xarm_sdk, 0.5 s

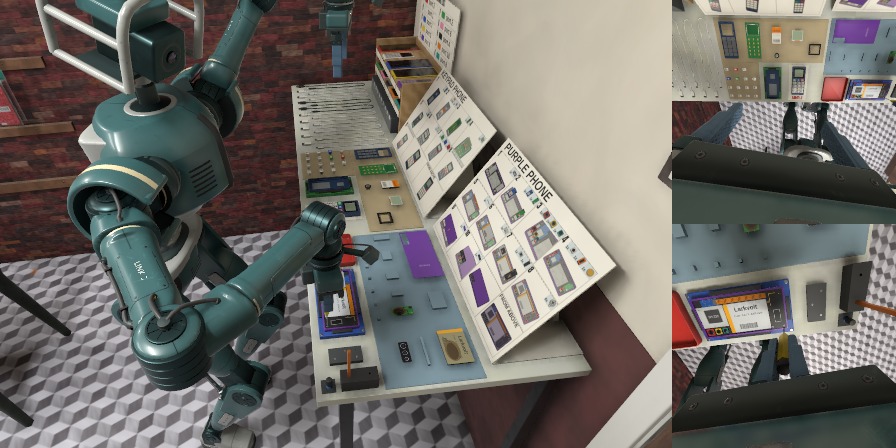R 398 -215 98, 0 0 -100, 31 -95 0, 13. L 381 263 401, 0 0 -100, 0 -100 0, 110. Base. Camera 488 -760 776, -9 75 -65, 99 11 -2
right.set_servo_cartesian([397.9, -214.7, 98.2, -179.9, 0.2, 18.1])
right.set_gripper_position(99)
left.set_servo_cartesian([381.3, 263.2, 400.8, 180.0, 0.0, 0.0])
left.set_gripper_position(850)
base.move(0.0, 0.0, 0.0)

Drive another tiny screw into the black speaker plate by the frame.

right.set_servo_cartesian([397.8, -214.4, 93.3, -179.9, 0.1, 41.8])
right.set_gripper_position(0)
left.set_servo_cartesian([381.4, 263.3, 400.4, 180.0, 0.0, 0.0])
base.move(0.1, 0.0, 0.0)
